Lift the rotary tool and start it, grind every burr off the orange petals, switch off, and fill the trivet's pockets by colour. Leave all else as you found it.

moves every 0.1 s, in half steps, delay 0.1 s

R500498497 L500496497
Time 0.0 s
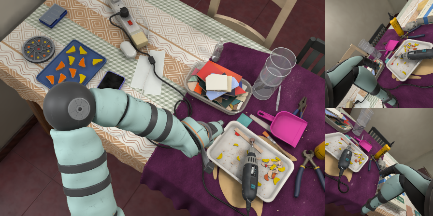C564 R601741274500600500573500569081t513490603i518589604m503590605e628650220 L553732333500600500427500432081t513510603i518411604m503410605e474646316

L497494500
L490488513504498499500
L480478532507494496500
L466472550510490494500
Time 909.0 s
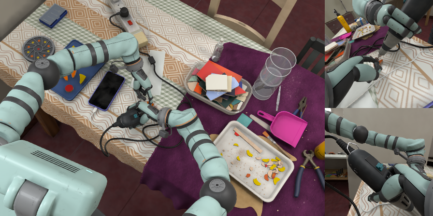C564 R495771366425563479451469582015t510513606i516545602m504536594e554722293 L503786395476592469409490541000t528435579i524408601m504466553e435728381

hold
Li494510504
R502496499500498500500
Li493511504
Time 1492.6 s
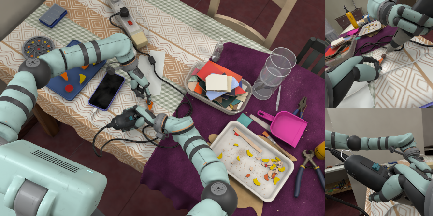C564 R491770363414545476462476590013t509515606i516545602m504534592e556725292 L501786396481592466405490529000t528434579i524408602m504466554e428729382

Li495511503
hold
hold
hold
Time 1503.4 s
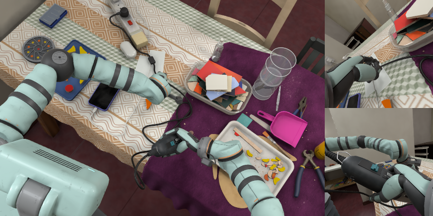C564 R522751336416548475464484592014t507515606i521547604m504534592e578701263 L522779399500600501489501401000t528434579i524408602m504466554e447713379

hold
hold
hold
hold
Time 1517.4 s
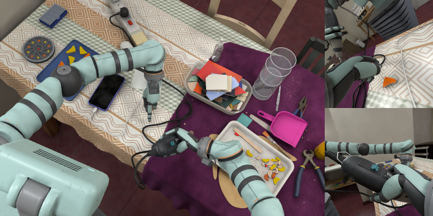C564 R522751336416548475464484592014t507515606i521547604m504534592e578701263 L514782385500600500486500599000t527433580i524406602m504467556e451727375

L494496500498494501500i500501500
L493496504498486504500
L490494506498476510500e502510496
L485494510497464515500e496514498
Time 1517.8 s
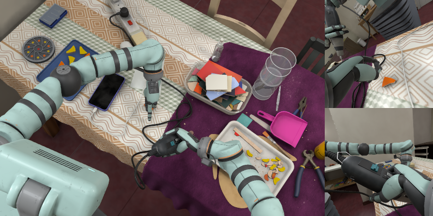C564 R522751336416548475464484592014t507515606i521547604m504534592e578701263 L514782386498600500481500598000t528434580i524408602m504466554e450727375

L482496513494458518500
L480496514494454518500
L479496515496452520500
L480496514496454520500
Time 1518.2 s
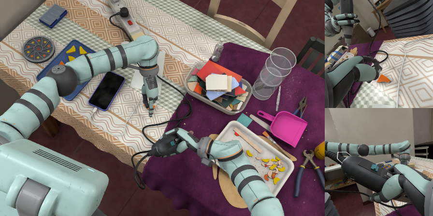C564 R522751336416548475464484592014t507515606i521547604m504534592e578701263 L511782389486599494452499588000t528435580i524408602m504466554e446729377

L482496516494454518500
L482496516494452518500
L482496516494454518500
L480496514496460517500
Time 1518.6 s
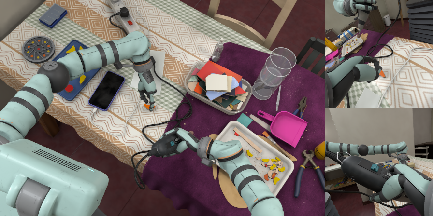C564 R522751336416548475464484592014t507515606i521547604m504534592e578701263 L507782393476595482425493566000t528435580i524408602m504466554e441728379

L485496510498470513500
L490496506496480508500
L494496500498490504500
hold
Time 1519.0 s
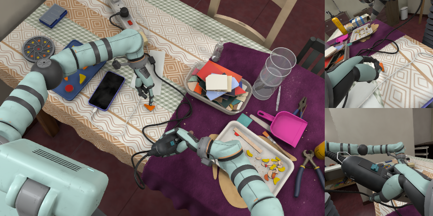C564 R522751336416548475464484592014t507515606i521547604m504534592e578701263 L504782396472592473412486546000t528435580i524408602m504466554e437728381

hold
hold
hold
hold
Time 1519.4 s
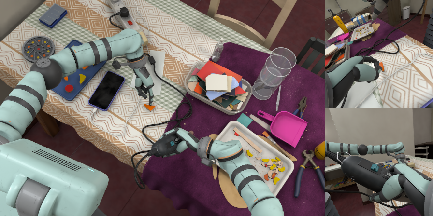C564 R522751336416548475464484592014t507515606i521547604m504534592e578701263 L504782395471592473412486545000t528435580i524408602m504466554e436727381

hold
hold
R494496502502502499500 L499504498500502500500
R487498509502506499500 L500512500500504500500
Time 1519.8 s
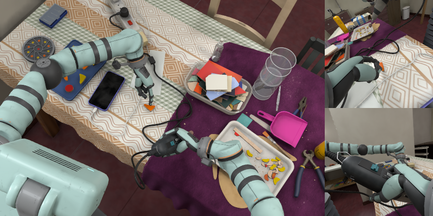C564 R522751336416548475464484592014t507515606i521547604m504534592e578701263 L504782396471592473412486545000t528435580i524408602m504466554e437728380

R479500518500508500500 L502516499499504498500
R472502526501512502500 L502514499500504497500
R468504530504514502500 L499512498
R465504530504514502500 L497512497
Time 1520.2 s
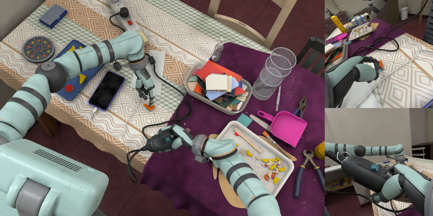C564 R518752341414548481470484594014t507515606i521547604m504534592e577703265 L504786396471592473413487548000t528435580i524408602m504466554e440729379

R465504530503516500500 L496514495
R465504533503516500500 L497512497i497503501
R468506533503516500500 L497512497
R468504533504516502500
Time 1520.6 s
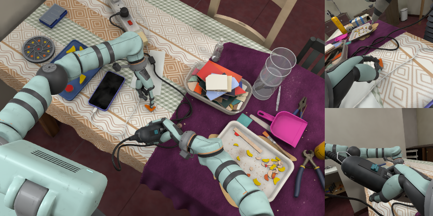C564 R510754348412547491480481596014t507515606i521547604m504534592e575708269 L505787396473592472413489548000t528435580i528404600m504466554e441730378

R468504533504516502500 Li494505503
R468504533503516500500 Li493506503
R466504531503516500500 Li492507503
R466504531504516502500
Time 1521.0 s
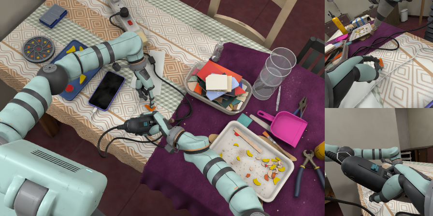C564 R502756357411546503492479597014t507515606i521547604m504534592e572717274 L505787396474592472413490548000t528435580i528404600m504466554e441731378

R466504531504514502500 Li493507503
R468504530503514500500 Li493507503
R474506525501512502500 Li492507503
R480506520501508502500 Li492508503
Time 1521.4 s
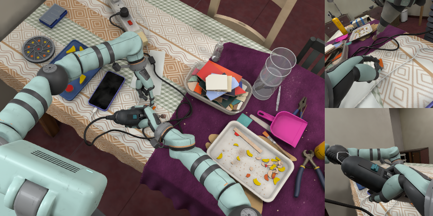C564 R494758364411544513502477597014t507515606i521547604m504534592e568725277 L505787396474592472413490548000t528435580i528405600m504466554e441731378

R489504515
R493504511502502499500 Li491509504
R494504508 Li491510504
R495506507 Li490511504
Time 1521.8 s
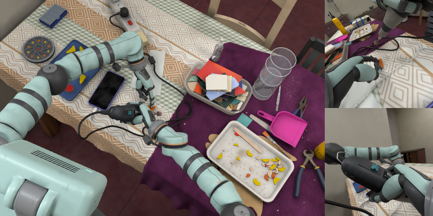C564 R492761368411544516505476597014t507515606i521547604m504534592e566728279 L505787396474592472413491548000t528435580i527405601m504466554e441731378

R495506507 L496510498505500509500
R494504508 Li490511504
R495504510 Li489511504
R495506510 L496512498
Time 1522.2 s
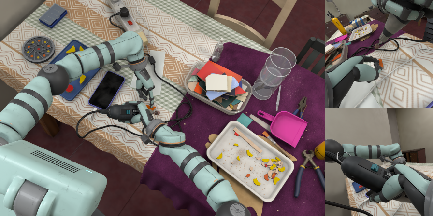C564 R490762369411544516505476597014t507515606i521547604m504534592e564730281 L505787396473592472413490549000t528435580i526405601m504466554e441731378

R494506508 Li489513504
R495506507
R496506508
R494504508 Li490513503
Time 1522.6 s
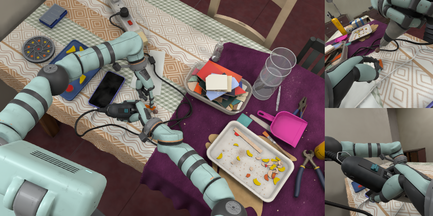C564 R489764371411544516505476597014t507515606i521547604m504534592e562731282 L505787396474592472413490549000t528435580i525406602m504466554e441731378

R497502505 Li489513503
R500500503 Li489513503
Li489514503
hold
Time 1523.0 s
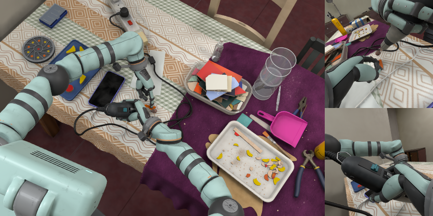C564 R488766373411544516505475597014t507515606i521547604m504534592e561732283 L505786396474592472413491549000t528435580i525406601m504466554e442731378

hold
Li490514503
hold
R500498503
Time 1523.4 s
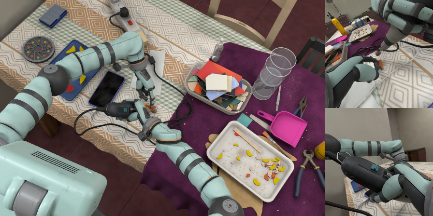C564 R488766372411544516505475597014t507515606i521547604m504534592e561732283 L505786395474592472413491549000t528435580i525406601m504466554e442731378

Li489515504
R501496502 Li489514504
hold
Li490515504
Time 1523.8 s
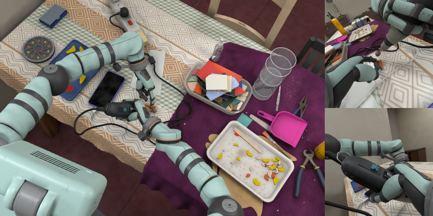C564 R488766373411544516505475597014t507515606i521547604m504534592e561732284 L505786395474592472414491549000t528435580i524406601m504466554e442731378

Li490516504
hold
R500498503497502500500
R498504507494504500500 Li490517504
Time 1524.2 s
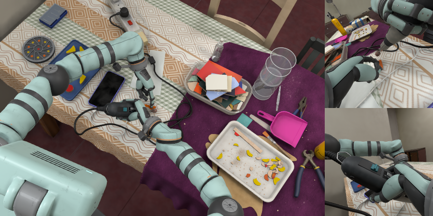C564 R488766373411544516505476597014t507515606i521547604m504534592e561732284 L505786395474592472414491549000t528435580i524407601m504466554e442731378

R496510511493508501500
R493512514493510501500
R493510514493510501500
R495506510494506500500 Li490517504
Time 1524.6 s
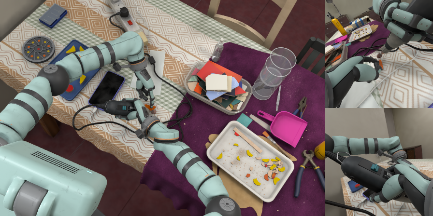C564 R487769375412544519511481597014t507515606i521547604m504534592e558734285 L505786395474592471413491549000t528435580i524407602m504466554e442731378

R497500505
R498498504
hold
Li490517504
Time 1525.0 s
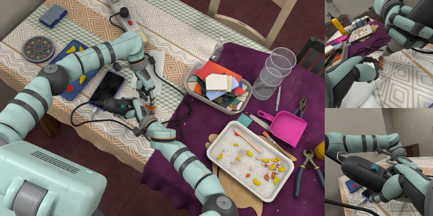C564 R487770377412544520513482598014t507515606i521547604m504534592e557734286 L505786395474592471413491549000t528435580i524407602m504466554e442730378

hold
hold
hold
R500496500500498500500 Li492516504
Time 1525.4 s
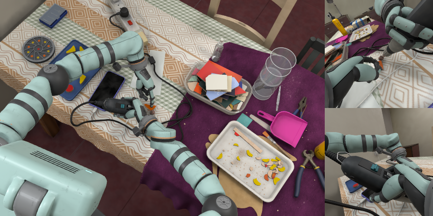C564 R487770377412544520513482598014t507515606i521547604m504534592e557735286 L505786396474592471413491549000t528435580i523408602m504466554e441730378

R502496499
R502498499499496498500 Li493516504
R503498497499496498500
R503496497500496500500 Li493515503
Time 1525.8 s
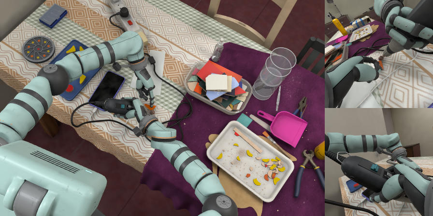C564 R487770377412544518511482598014t507515606i521547604m504534592e557734286 L505786396474592471413491549000t528435580i523408602m504466554e441730378

R502496499500496500500
hold
R499498498 Li494515503
hold
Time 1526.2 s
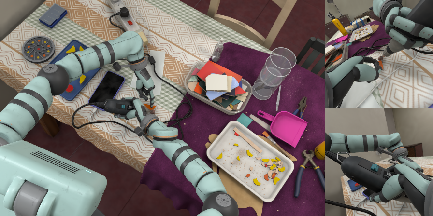C564 R487770376411544516509482598014t507515606i521547604m504534592e558733287 L505786396474592471413491549000t528435580i523408602m504466554e441730378

R499496498
R499496498
Li494514503
hold
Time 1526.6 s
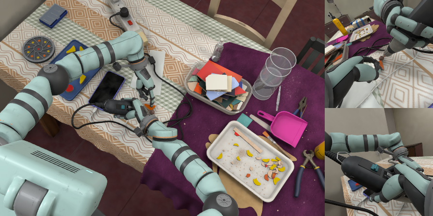C564 R487770376411544516509482598014t507515606i521547604m504534592e558733287 L505786396474592471413491548000t528435580i523409602m504466554e441730378

R499496498
Li494513503
R499498498
hold
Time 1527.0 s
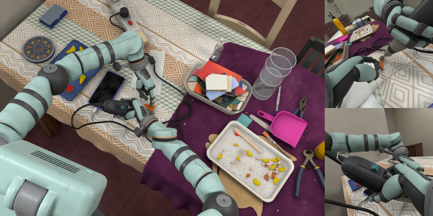C564 R486770376411544516509482598014t507515606i521547604m504534592e558733286 L505786396474592471413491548000t528435580i523409602m504466554e441730378

R499496498
Li495512504
R500496500
hold
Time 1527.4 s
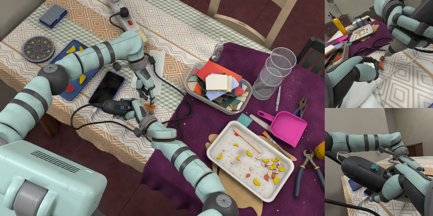C564 R486770375411544516509482598014t507515606i521547604m504534592e558733286 L505786396474592471413491548000t528435580i524408602m504466554e441730378

Li495512503
Li494513503
hold
Li494511503
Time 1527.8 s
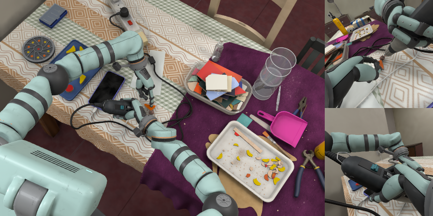C564 R486770376412544516509482598014t507515606i521547604m504534592e558733286 L505786396474592471413491548000t528435580i524408603m504466554e441730378

hold
hold
hold
Li495510502
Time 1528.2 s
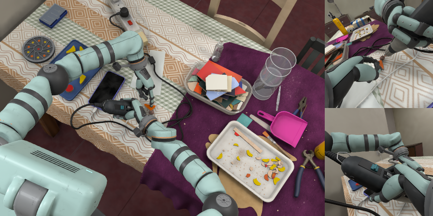C564 R486770376411544516509482598014t507515606i521547604m504534592e558733286 L505786396474592471413491548000t528435580i524408602m504466554e441730378

hold
Li495511502
hold
hold
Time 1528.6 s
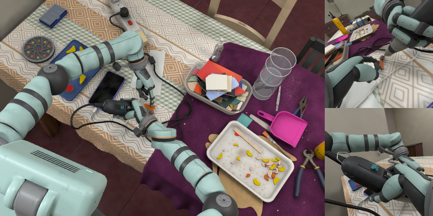C564 R486770376411544516509482598014t507515606i521547604m504534592e558733286 L505786396474592471413491548000t528435580i525408602m504466554e441730378

hold
hold
Li494511504
hold
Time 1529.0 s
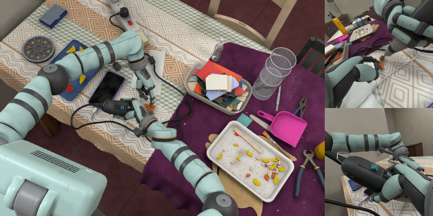C564 R486770376411544516509482598014t507515606i521547604m504534592e558733286 L505786396474592471413490548000t528435580i525408601m504466554e441730378

hold
hold
hold
hold
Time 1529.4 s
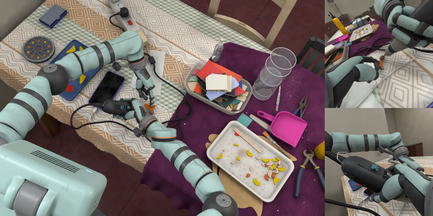C564 R486770376411544516509482598014t507514606i521547604m504534592e558733286 L505786396474592471413491548000t528435580i525408602m504466554e441730378

hold
Li493512503
hold
hold
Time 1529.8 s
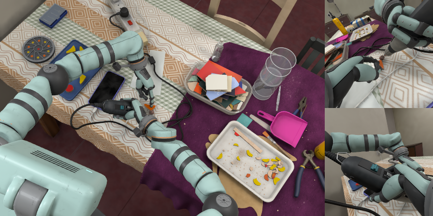C564 R486770376412544516509482598014t507515606i521547604m504534592e558733286 L505786396474592471413491548000t528435580i524408602m504466554e441730378

hold
hold
hold
hold
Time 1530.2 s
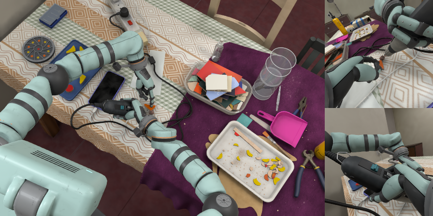C564 R486770376411544516509482598014t507515606i521547604m504534592e558733286 L505786396474592471413491548000t528435580i524408602m504466554e441730378

hold
hold
hold
hold
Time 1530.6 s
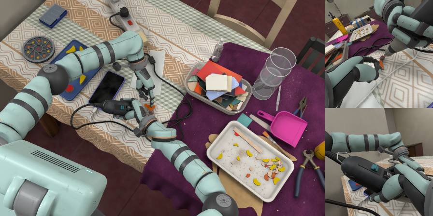C564 R486770376411544516509482598014t507515606i521547604m504534592e558733286 L505786396474592471413491548000t528435580i524408602m504466554e441730378

hold
hold
R500498500500498500500
R502498499
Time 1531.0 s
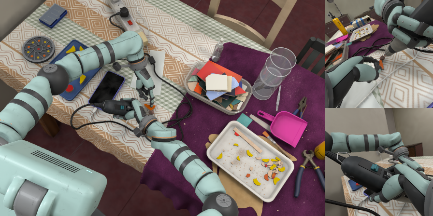C564 R486770376411544516509482598014t507515606i521547604m504534592e558733286 L505786396474592471413491548000t528435580i524408602m504466554e441730378

R502496499499496498500 Li493511503
R502496499
hold
hold
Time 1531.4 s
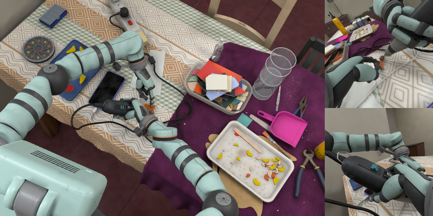C564 R486770375411544514507483598014t508514606i521547604m504534592e557732287 L505786396474592471413491548000t528435580i524408602m504466554e441730378

hold
hold
R500498500502498499500
hold
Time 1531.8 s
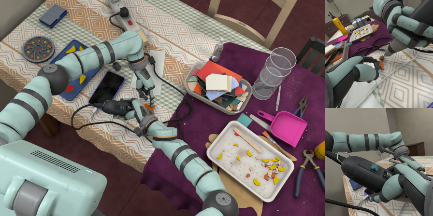C564 R486770375411544514507483598014t507514606i521547604m504534592e558732287 L505786396474592471413491548000t528435580i524408602m504466554e441730378

hold
hold
hold
hold
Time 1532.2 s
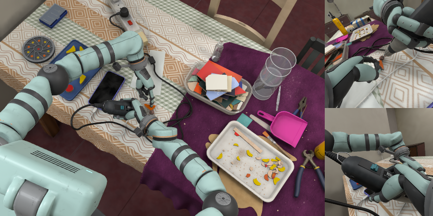C564 R486770375411544514506482598014t508514606i521547604m504534592e557732287 L505786396474592471413491548000t528435580i524408602m504466554e441730378

hold
hold
R503496500
hold
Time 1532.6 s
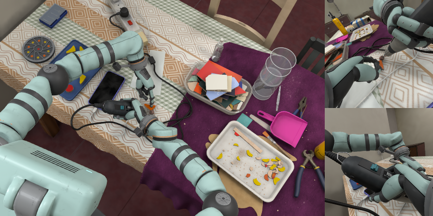C564 R486770375411544514506482598014t508514606i521547604m504534592e557732287 L505786396474592471413491548000t528435580i524408602m504466554e441730378

hold
Li493510502
hold
hold
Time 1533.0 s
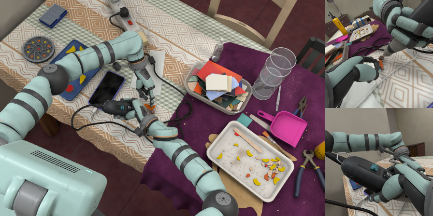C564 R486770375411544514506482598014t508514606i521547604m504534592e557732287 L505786396474592471413491548000t528435580i524408602m504466554e441730378

Li493511503
R500496500 Li493512503
hold
hold
